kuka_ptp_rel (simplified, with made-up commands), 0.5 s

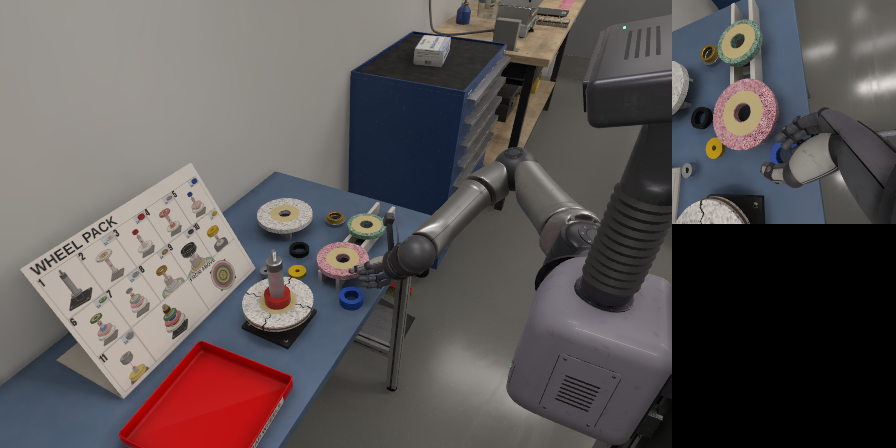R joints 98 61 66 133 42 83 44, 477 -179 86, 88 17 -44, -23 -67 -71, 28, tips 12 19 104, 18 60 105, 4 60 105, -11 61 102. Torso joints 726. Base. Camera 140 557 806, 38 -71 -59, -88 -47 0

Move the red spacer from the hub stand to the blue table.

PTP_REL {A1 7.67, A2 -12.75, A3 -1.92, A4 -4.48, A5 7.28, A6 5.42, A7 -26.53}
